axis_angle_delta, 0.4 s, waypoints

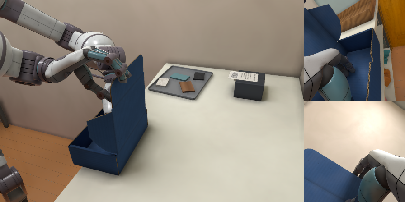R 623 396 1069, 72 40 -56, 49 27 83, 64, tips 22 16 153, 30 100 155, 6 100 155. L 498 447 822, 1 0 -100, -87 49 -1, 91, tips 21 -1 153, 30 -113 155, 5 -113 154. Base. Camera 1113 106 1370, -65 54 -53, 66 75 -5

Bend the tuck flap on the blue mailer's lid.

right position: 3.7 2.1 -3.1; rotation: 0.51 -0.86 0.05 8.2; gripper: 6.4; thumb: 0.0 0.0 0.0; index: 0.0 0.0 0.0; middle: 0.0 0.0 0.0
left position: -0.2 0.1 -1.6; rotation: -0.41 0.83 -0.38 0.5; gripper: 8.9; thumb: 0.0 -0.2 0.0; index: 0.0 0.1 0.0; middle: 0.0 0.0 0.1
base: 0.0 0.0 0.0
